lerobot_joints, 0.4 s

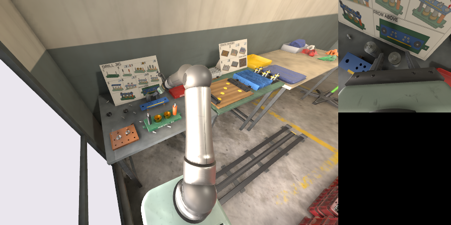R joints 23 42 12 84 50 35 -90, 741 -64 56, 57 41 -71, 59 -81 0, 60. Torso joints 407. Base. Head -22 46. Camera 8 120 599, 64 -26 -72, -37 -93 0
{"j1.pos": 23.2, "j2.pos": 42.3, "j3.pos": 12.0, "j4.pos": 84.4, "j5.pos": 50.4, "j6.pos": 34.7, "j7.pos": -90.0, "grip.pos": 54, "t1.pos": 406.6, "forward.pos": 0.0, "left.pos": 0.0, "turn_left.pos": 0.0, "pan.pos": -21.8, "tilt.pos": 46.0}

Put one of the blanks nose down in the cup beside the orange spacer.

{"j1.pos": 23.6, "j2.pos": 45.1, "j3.pos": 12.5, "j4.pos": 85.3, "j5.pos": 53.8, "j6.pos": 32.3, "j7.pos": -95.2, "grip.pos": 54, "t1.pos": 406.8, "forward.pos": 0.0, "left.pos": -0.1, "turn_left.pos": 0.0, "pan.pos": -21.7, "tilt.pos": 46.0}
